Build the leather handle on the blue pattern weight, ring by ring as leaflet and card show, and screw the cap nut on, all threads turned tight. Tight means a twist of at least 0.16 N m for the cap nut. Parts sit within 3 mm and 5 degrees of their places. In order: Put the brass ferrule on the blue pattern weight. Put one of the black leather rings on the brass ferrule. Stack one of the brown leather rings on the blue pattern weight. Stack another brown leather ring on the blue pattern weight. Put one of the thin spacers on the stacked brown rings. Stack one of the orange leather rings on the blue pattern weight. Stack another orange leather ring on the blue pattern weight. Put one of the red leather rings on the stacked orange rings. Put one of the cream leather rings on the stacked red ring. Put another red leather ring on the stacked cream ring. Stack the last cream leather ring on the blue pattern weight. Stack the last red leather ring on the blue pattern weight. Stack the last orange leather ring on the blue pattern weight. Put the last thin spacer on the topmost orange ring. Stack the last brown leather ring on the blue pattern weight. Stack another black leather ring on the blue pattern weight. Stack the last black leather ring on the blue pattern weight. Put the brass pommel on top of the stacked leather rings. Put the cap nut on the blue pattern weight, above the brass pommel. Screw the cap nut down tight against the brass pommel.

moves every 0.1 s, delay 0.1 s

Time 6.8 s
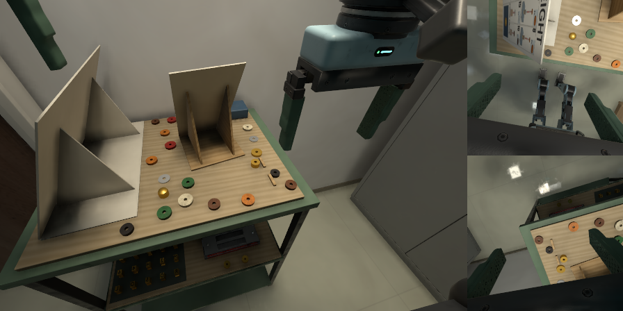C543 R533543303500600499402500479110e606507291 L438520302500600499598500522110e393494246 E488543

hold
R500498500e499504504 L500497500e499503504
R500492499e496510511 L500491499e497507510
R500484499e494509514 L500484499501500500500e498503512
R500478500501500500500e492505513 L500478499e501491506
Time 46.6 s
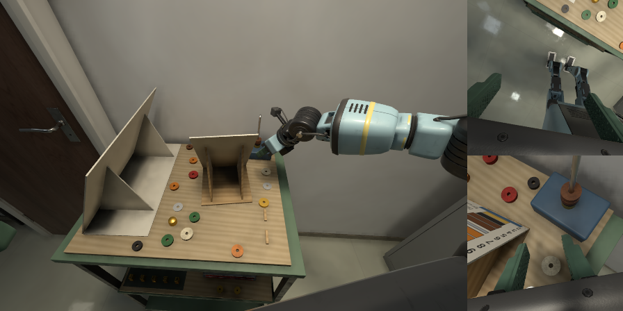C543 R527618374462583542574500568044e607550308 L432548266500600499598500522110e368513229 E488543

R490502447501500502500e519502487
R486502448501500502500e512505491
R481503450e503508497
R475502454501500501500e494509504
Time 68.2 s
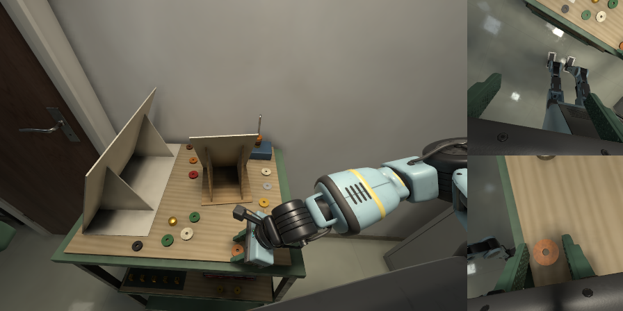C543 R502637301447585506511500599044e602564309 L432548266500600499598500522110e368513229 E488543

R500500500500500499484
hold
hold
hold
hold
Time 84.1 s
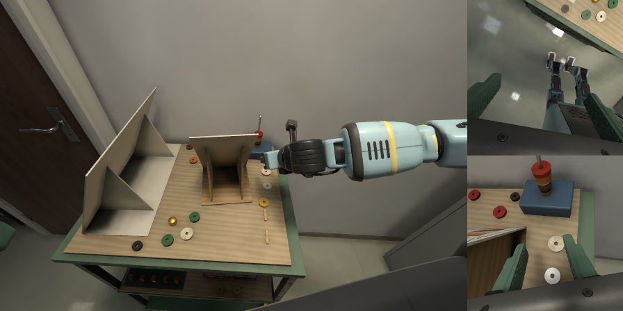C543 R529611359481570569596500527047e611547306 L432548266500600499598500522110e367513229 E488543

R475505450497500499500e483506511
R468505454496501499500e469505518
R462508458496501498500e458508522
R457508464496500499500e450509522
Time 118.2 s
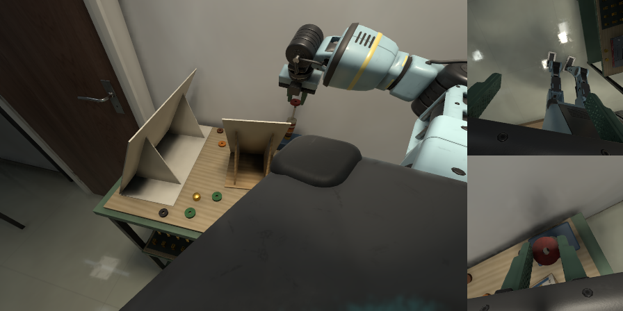C546 R556588400520590539589500454033e605546333 L423546221500600499569500572110e391512155 E454546

R501501500
R500500500500500500500
hold
R500500500
R499502499
R499504499
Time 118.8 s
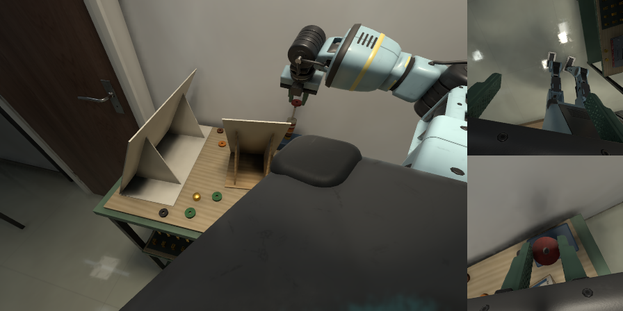C546 R556588400520590539589500454033e606546333 L423546221500600499569500572110e391512155 E454546

R499505499
R500505500
R500506500
R500509500
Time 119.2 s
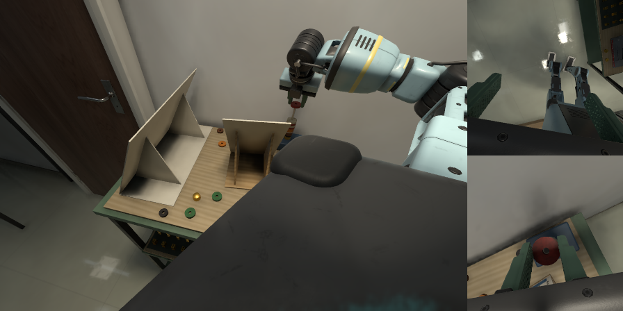C546 R556590400520590539589500454033e606546333 L423546221500600499569500572110e391512155 E454546

R500516500
R500523500
R500527500
R500526500500499500500
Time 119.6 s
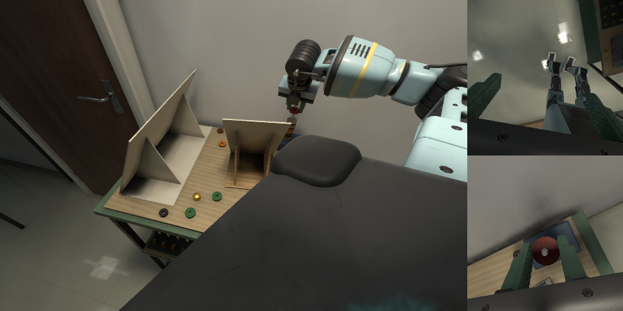C546 R556598400520590539589500454033e606546333 L423546221500600499569500572110e391512155 E454546

R500517500
R500507500500500500514
hold
hold
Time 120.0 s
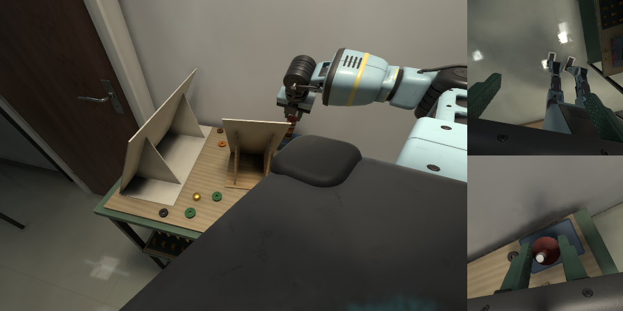C546 R556604400520590539589500454047e606547333 L423546221500600499569500572110e391512155 E454546

R500500500
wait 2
R495497493500495500500
R490495487501490500500
R483494484502484499500
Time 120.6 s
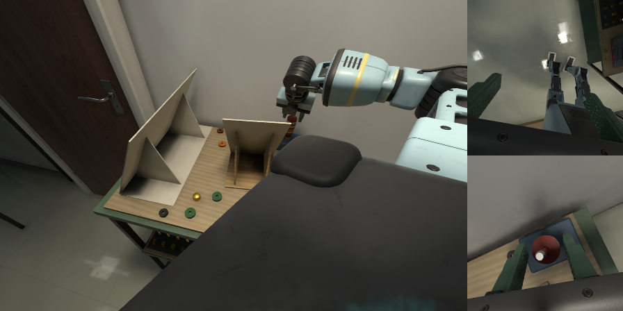C546 R554604398518590540591500459047e607546331 L423546221500600499569500572110e391512155 E454546

R475496484502478499500
R467500489502472500500
R462506496502468500500
R455512504502463500500
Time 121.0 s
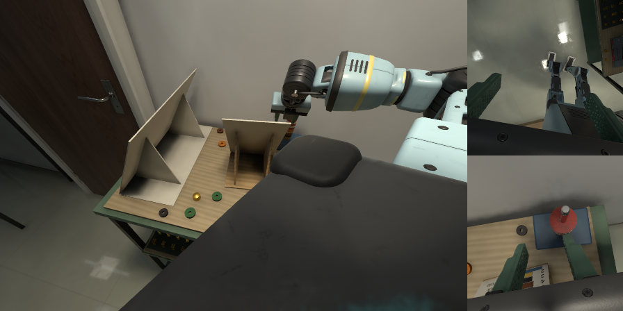C546 R542603393503588547600500494047e608546331 L423546221500600499569500572110e391512155 E454546

R450516509501458500500
R450519510501456500500
R452521508502457501500
R456521506502460502500e479506517
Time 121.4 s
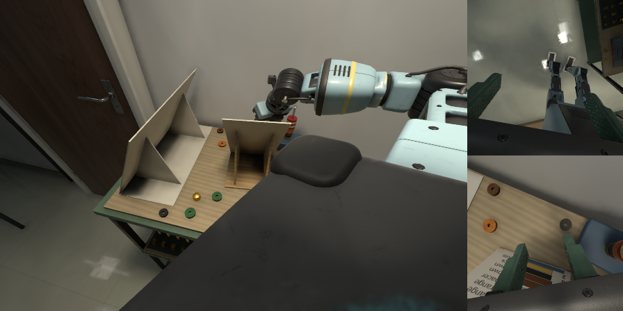C546 R521610396474587541584500554047e600549337 L423546221500600499569500572110e391512155 E454546

R461520506501463502500e476504517
R463519506501466502500
R464523504501468501500
R465523503501468501500
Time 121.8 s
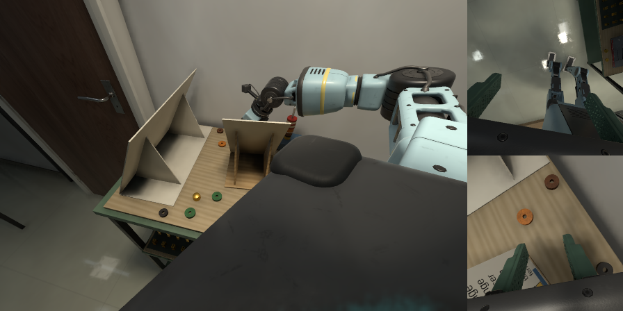C546 R504620398454586522544500590047e588551345 L423546221500600499569500572110e391512155 E454546

R466522503501470501500
R469520502501474501500
R477515501501481501500
R485509501500487501500
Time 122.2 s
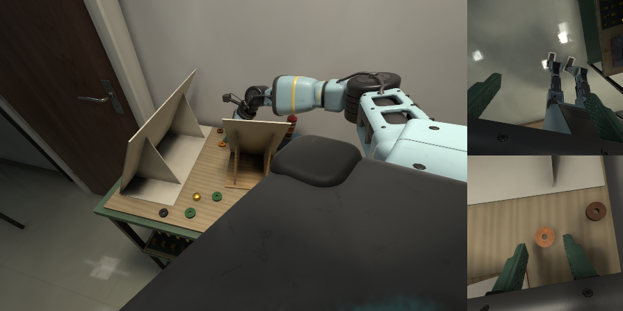C546 R490629399447585502504500600047e572558350 L423546221500600499569500572110e391512155 E454546

R493504500
R498502500500498500500
R501500500
hold
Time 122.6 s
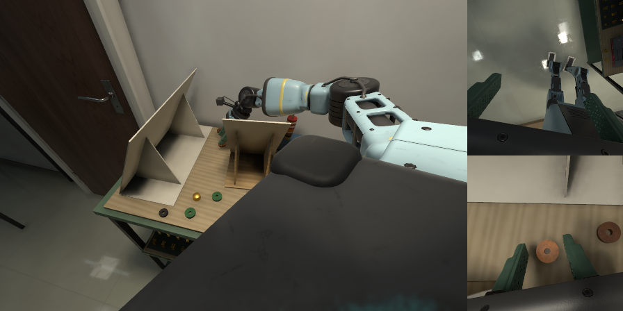C546 R487631399447585497495500600047e569559351 L423546221500600499569500572110e391512155 E454546

R500501500
R499509500
R499516500
R500514500
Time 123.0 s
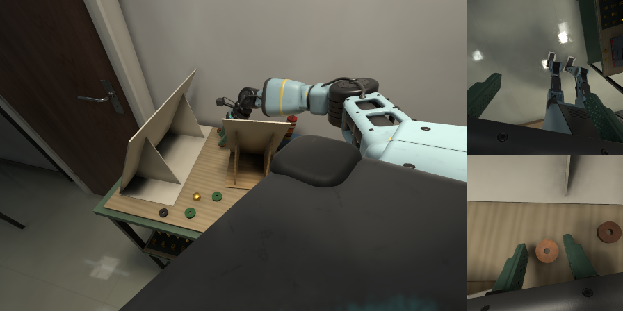C546 R487633399447585497495500600047e568561351 L423546221500600499569500572110e391512155 E454546

R500507500501501500500
R500502500
hold
hold
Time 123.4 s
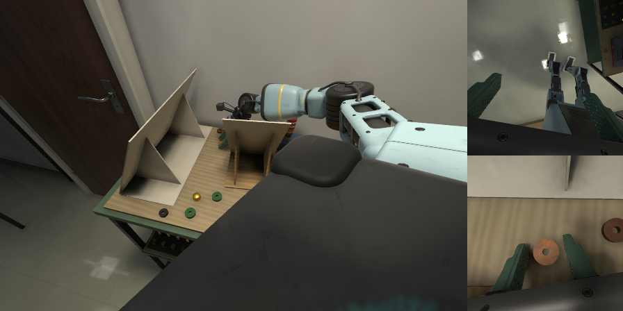C546 R487636399447585498496500600047e568562351 L423546221500600499569500572110e391512155 E454546

R500500500500500500481
hold
hold
hold
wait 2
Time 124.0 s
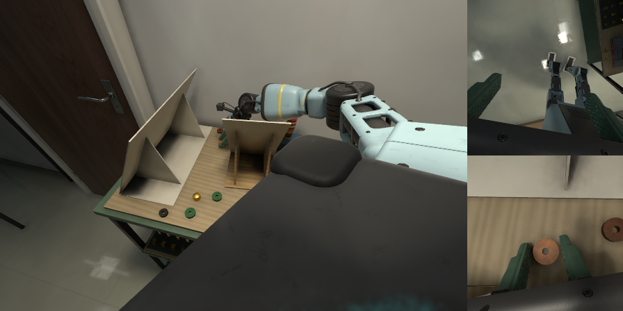C546 R487636399447585498496500600032e568561351 L423546221500600499569500572110e391512155 E454546

hold
R501497500500500500495
R502491500
R509482500500504500500
R517475500500508500500
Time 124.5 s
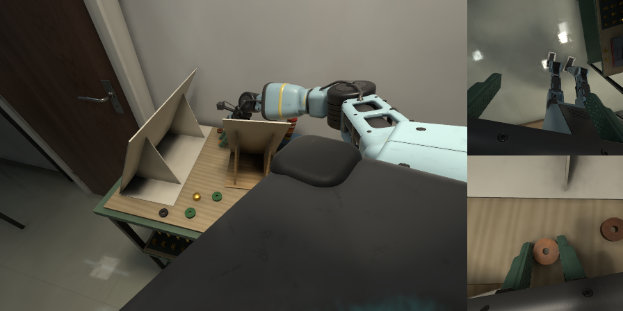C546 R488633399447585499497500600032e571559351 L423546221500600499569500572110e391512155 E454546

R528470501500513500500
R537467501499517500500
R540466500499518500500
R540466500500518500500
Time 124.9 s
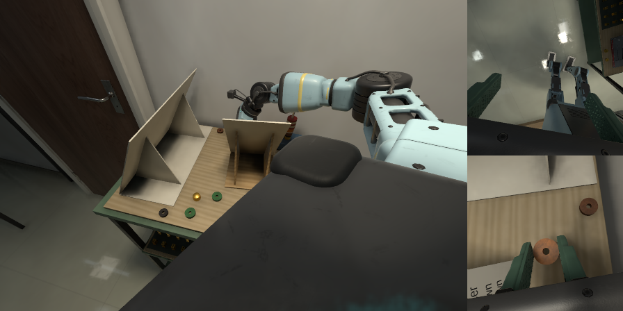C546 R501620399448585510518500598032e588552345 L423546221500600499569500572110e391512155 E454546

R540466501500518500500
R540467501499518500500
R541468501499519500500
R541468501500519499500
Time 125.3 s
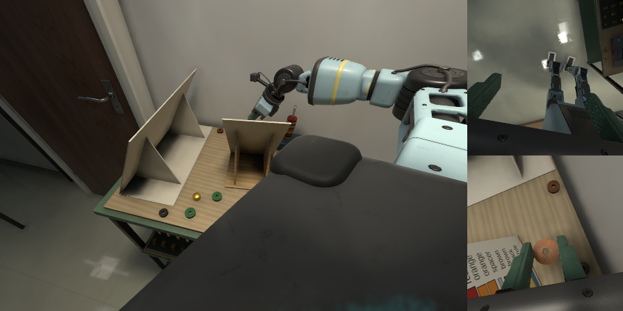C546 R519605400453585524545500589032e603547335 L423546221500600499569500572110e391512155 E454546

R541469501500518499500
R541471500499518500500
R542475500500518500500e521501477
R541479500500518500500
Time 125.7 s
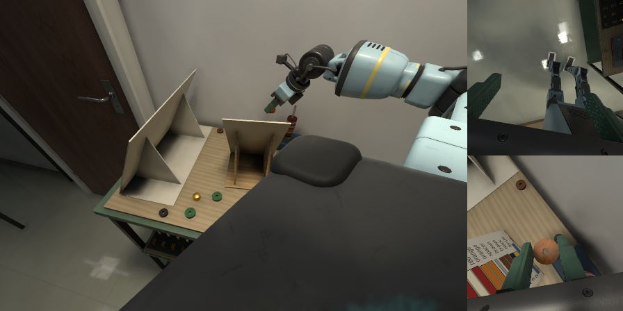C546 R539590400463585537571499571032e613546325 L423546221500600499569500572110e391512155 E454546

R536488500500516501500
R531497500500513500500
R521500500500509500500
R512501500500505500500
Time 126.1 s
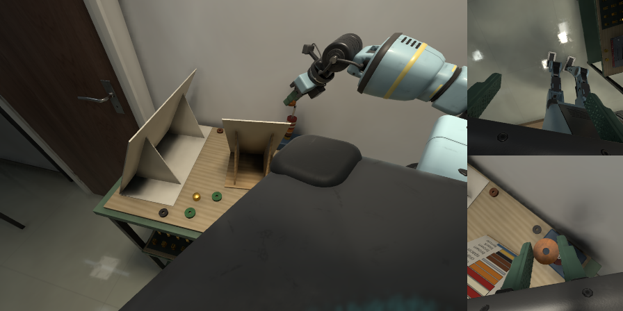C546 R552587400470585544583500556032e619546318 L423547222500600499569500572110e391512155 E454546

hold
R501501500
hold
hold
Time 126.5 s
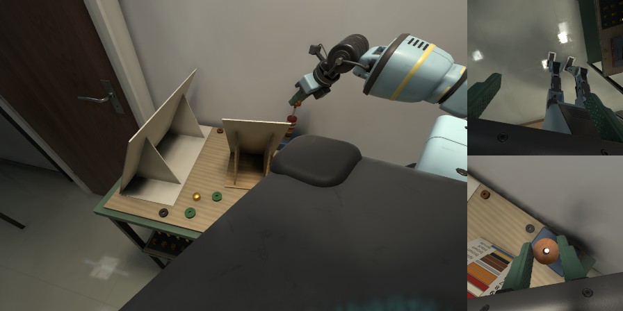C546 R554588400471585545584500554032e619546317 L423547222500600499569500572110e391512155 E454546

R500504501
R499507501
R499508500
R500510500
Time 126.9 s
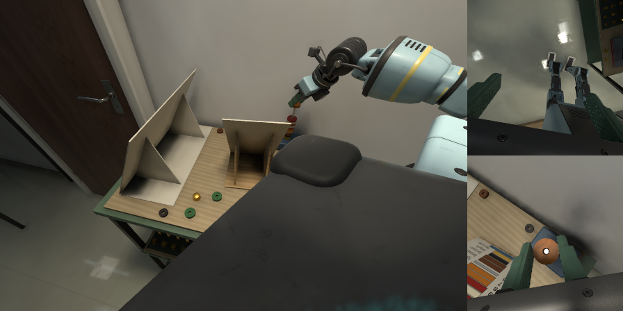C546 R553590400471585545584500554032e619546317 L423547222500600499569500572110e391512155 E454546

R500515500
R500520500
R500522500
R500521500
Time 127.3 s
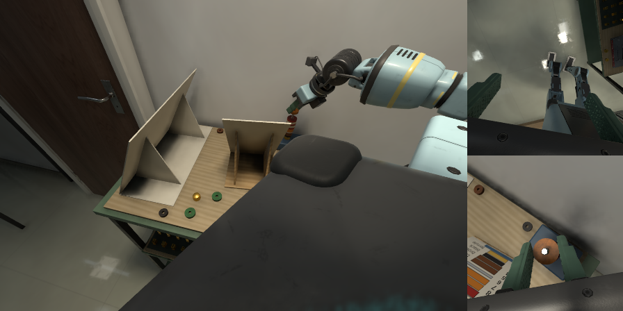C546 R554598400472585544584500554032e619545317 L423547222500600499569500572110e391512155 E454546

R500514500
R500507500500500500512
hold
hold
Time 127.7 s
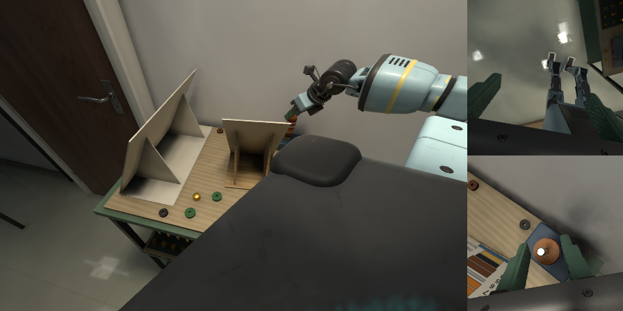C546 R554602400471585544584500554044e619545318 L423547222500600499569500572110e391512155 E454546

hold
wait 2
R503499492501499500500e506503491
R507498483501498500500e510503484
R508500475501496501500
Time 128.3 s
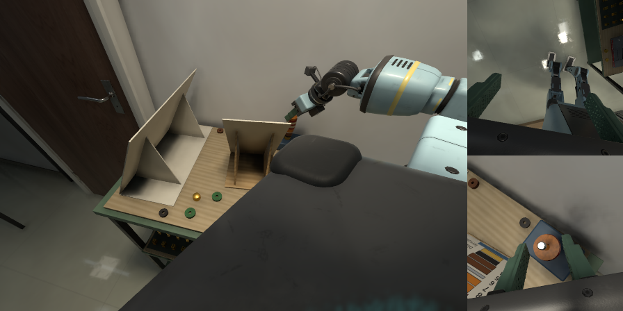C546 R555602395470584545583499556044e621546314 L423547222500600499569500572110e391512155 E454546

R506505470500495501500
R501514467500493500500
R496523464500492500500
R494529462499491500500e507501483
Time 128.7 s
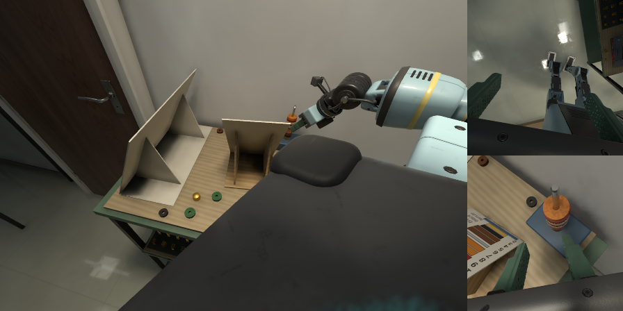C546 R556608382466584542578500563044e626545305 L423547222500600499569500572110e391512155 E454546

R493531461499490499500e506502485
R493533462500490499500
R494534464500491500500
R494531468499491500500
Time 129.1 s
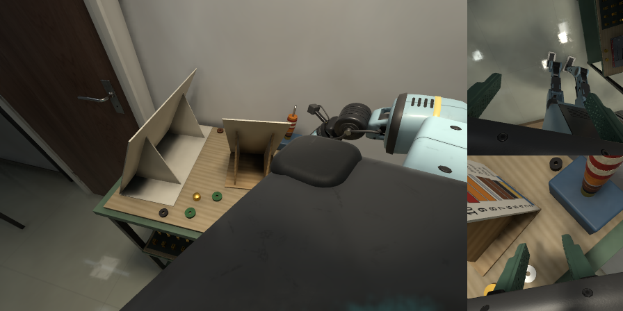C546 R553621366461584537568499574044e628545299 L423546221500600499569500572110e391512155 E454546

R495527472499492500500
R496520480500495500500
R498513488500497500500
R499506494
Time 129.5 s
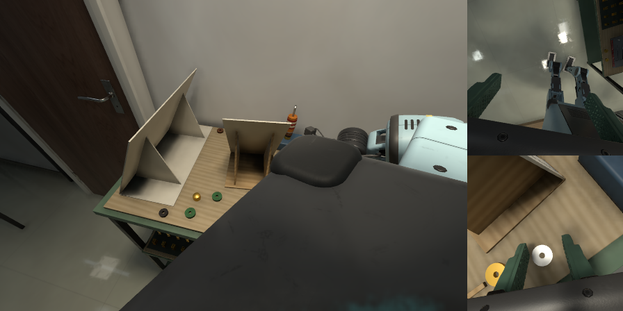C546 R551630357458584533561499579044e628545299 L423546221500600499569500572110e391512155 E454546

hold
hold
hold
R498502499
R497504497
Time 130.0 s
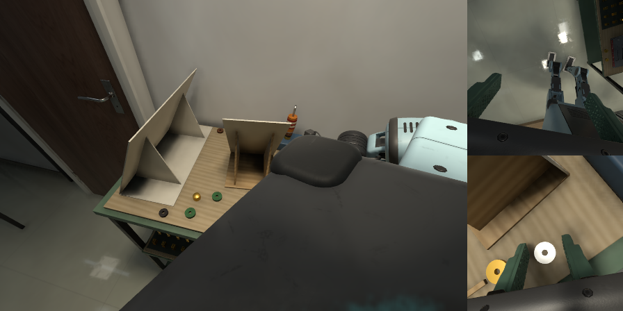C546 R551631356458585533561500579044e628546299 L423546221500600499569500572110e391512155 E454546

R498508497
R500512499
R500510500
R500506500
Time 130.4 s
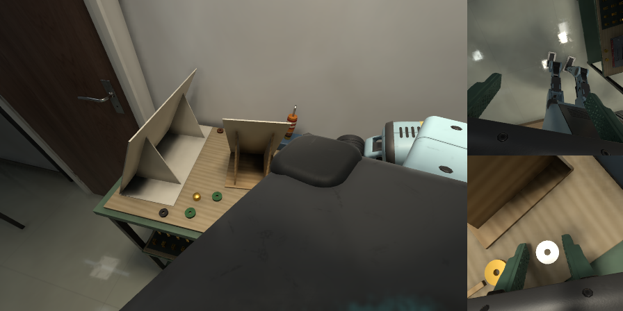C546 R551635355458585533561500579044e628548301 L423546221500600499569500572110e391512155 E454546

hold
hold
hold
R500501501499500500482
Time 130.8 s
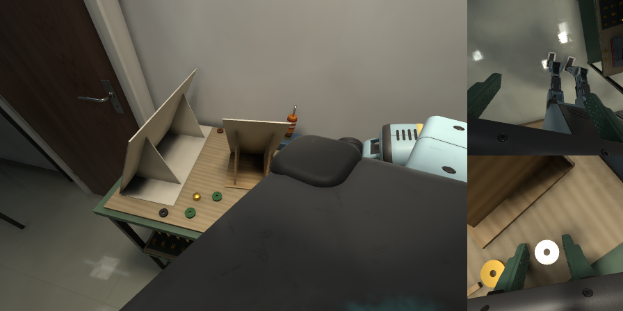C546 R551636355458585533561500579044e628548301 L423546221500600499569500572110e391512155 E454546

hold
hold
hold
R500500500
R500496501e502502496
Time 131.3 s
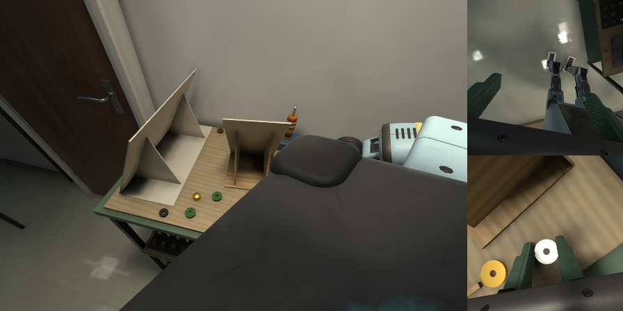C546 R551636355458585532561501579028e627547301 L423546221500600499569500572110e391512155 E454546

R500490502
R501480508501502500500
R501471514500503500500
R501464523500505500500
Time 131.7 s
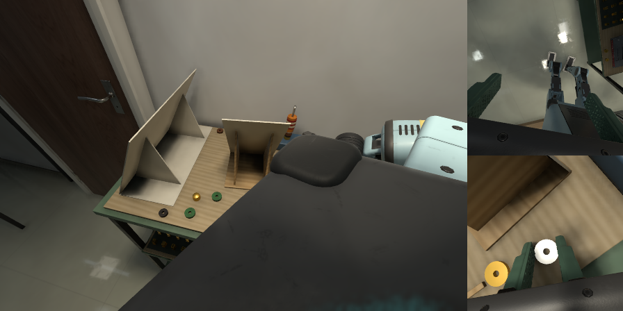C546 R551630358458585533562500578028e628546299 L423547222500600499569500572110e390512155 E454546

R502461530500507500500
R502459533500508500500e499500504
R502459532501507500500e498503506
R502459532501507501500e496502509
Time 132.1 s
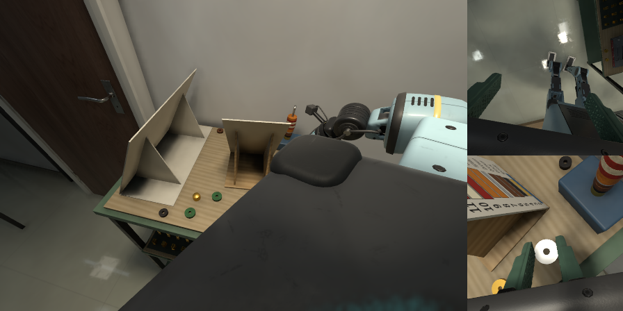C546 R551612370462585537570500572028e627545301 L423547222500600499569500572110e391512155 E454546

R502459533501508501500e494500514
R502460534500508500500e493501517
R502461534500508500500
R502470533500507500500
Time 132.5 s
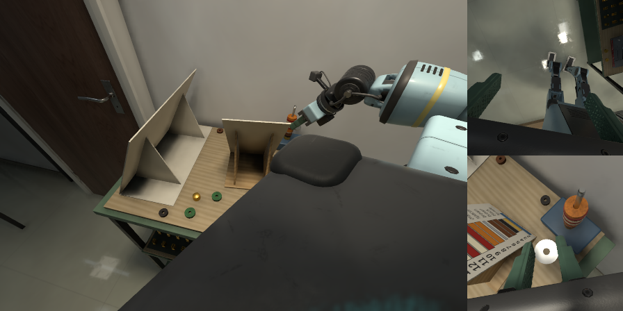C546 R552595385466584542578500563028e624545308 L423547222500600499569500572110e391512155 E454546

R502478531501507500500
R502491526500506499500
R501500520500504499500
R501503514500503500500
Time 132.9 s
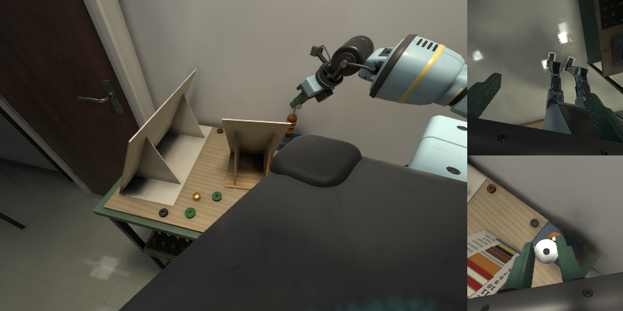C546 R553587397471585544583500556028e620544316 L423547222500600499569500572110e391512155 E454546

R501503508500502500500
R501502503
R500501501
hold
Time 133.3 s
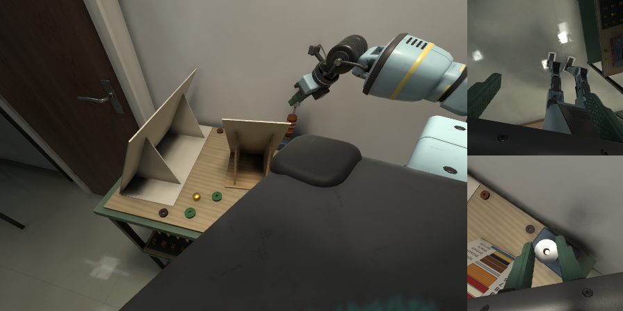C546 R553588401472585545584500554028e619544317 L423547222500600499569500572110e391512155 E454546

hold
R500502499
R500503499
R501504499
R500505500
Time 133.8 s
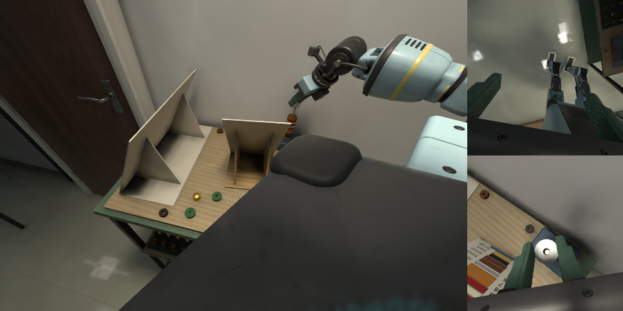C546 R553589400472585545584500554028e619544317 L423547222500600499569500572110e391512155 E454546

R500506500
R500509500
R500520500
R500528500
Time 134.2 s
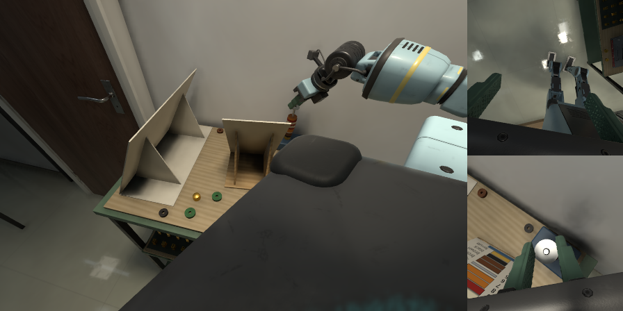C546 R554593400472585545584500554028e619544317 L423547222500600499569500572110e391512155 E454546

R500521500
R500509500500500500514e500504500
R500503500
hold
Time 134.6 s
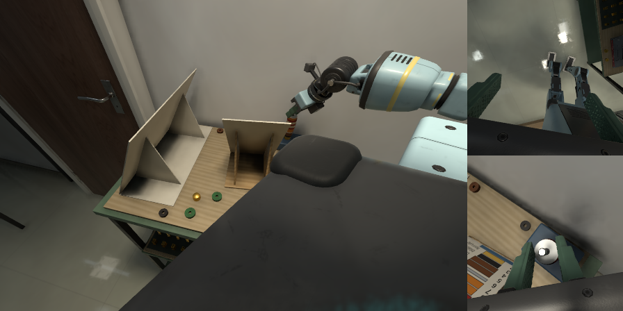C546 R554600400471585545584500554035e619545318 L423546221500600499569500572110e391512155 E454546

hold
hold
hold
R497493503499499500500
R493487507499498499500
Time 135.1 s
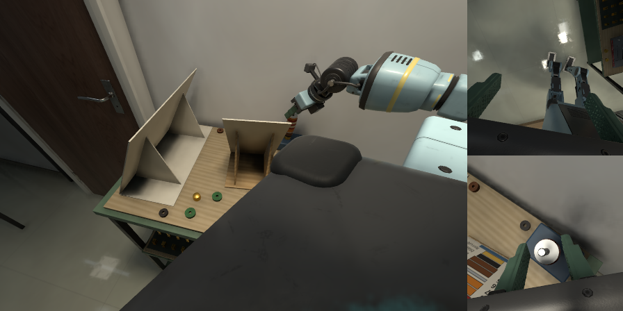C546 R554600400472585545584500554042e618545318 L423546221500600499569500572110e391512155 E454546

R488484509500497499500
R482485509500497500500
R474492509500498501500
R466501508501498501500
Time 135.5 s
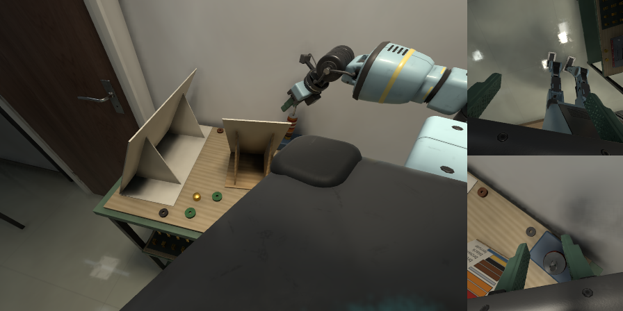C546 R547594404470585543582500557042e614545324 L423546221500600499569500572110e391512155 E454546

R460510509502499501500
R456518511502501501500
R454523512502501502500
R455524512503501502500
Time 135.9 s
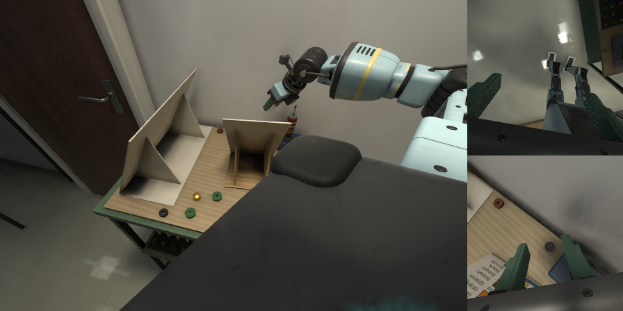C546 R529599408469584544582500558042e603547335 L423546221500600499569500572110e391512155 E454546

R457525511503500501500
R457526511503500501500
R457527512502501502500e463508521
R458528512502501502500
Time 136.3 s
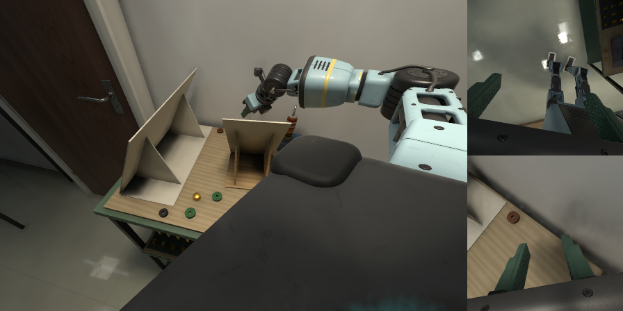C546 R510611413467581548582500557042e588551345 L423546221500600499569500572110e391512155 E454546

R460528514503500502500
R462531514
R466527514502500501500
R471523512502500501500
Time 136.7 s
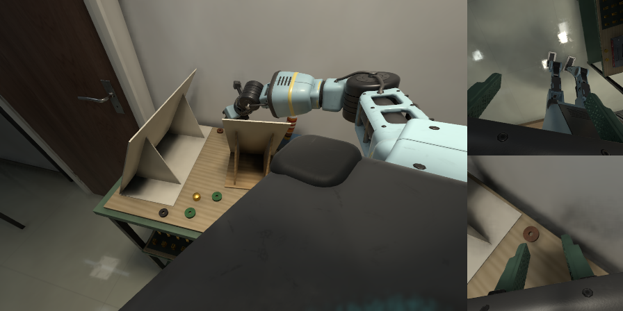C546 R492624419465580550582500557042e570558351 L423547222500600499569500572110e391512155 E454546

R480517509502500501500
R488510506
R495504503
hold
